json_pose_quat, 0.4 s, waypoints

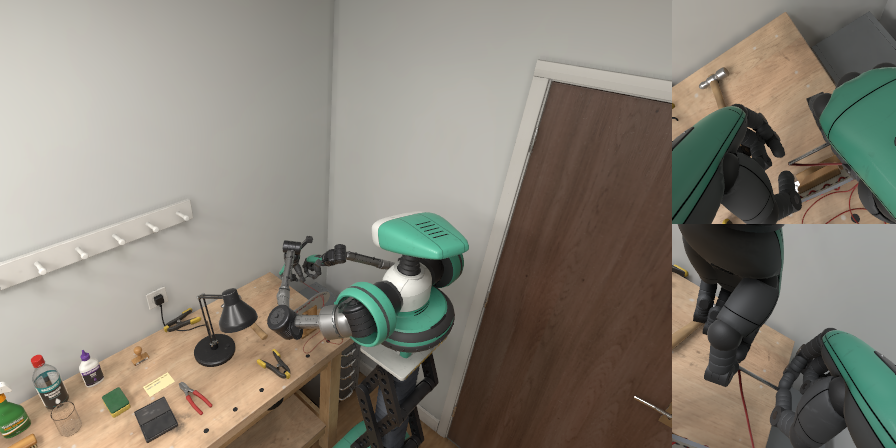R 498 -17 245, 17 17 -97, 99 -1 17, 0, tips 18 38 106, 19 50 108, 7 45 63, -10 42 56, -22 42 51. L 493 43 245, -42 -17 -89, -91 1 42, 7, tips 17 -31 106, 18 -63 108, 6 -44 74, -10 -40 66, -22 -39 60. Base. Camera -566 968 1406, 58 -62 -52, -72 -70 3
{"right": {"position": [0.498, -0.017, 0.245], "rotation": [0.000, 0.699, 0.704, 0.121], "gripper": 0.000, "thumb": [0.018, 0.038, 0.106], "index": [0.019, 0.050, 0.108], "middle": [0.007, 0.045, 0.063], "ring": [-0.010, 0.042, 0.056], "little": [-0.022, 0.042, 0.051]}, "left": {"position": [0.493, 0.043, 0.245], "rotation": [0.211, 0.696, -0.680, -0.094], "gripper": 0.007, "thumb": [0.017, -0.031, 0.106], "index": [0.018, -0.063, 0.108], "middle": [0.006, -0.044, 0.074], "ring": [-0.010, -0.040, 0.066], "little": [-0.022, -0.039, 0.060]}, "base": [0.000, 0.000, 0.000]}

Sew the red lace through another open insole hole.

{"right": {"position": [0.498, -0.017, 0.244], "thumb": [0.020, 0.052, 0.097], "index": [0.023, 0.036, 0.097], "ring": [-0.011, 0.042, 0.057]}, "left": {"position": [0.493, 0.029, 0.245], "rotation": [0.210, 0.693, -0.683, -0.095], "thumb": [0.018, -0.031, 0.106], "index": [0.018, -0.062, 0.107], "middle": [0.006, -0.043, 0.074], "little": [-0.021, -0.039, 0.060]}}
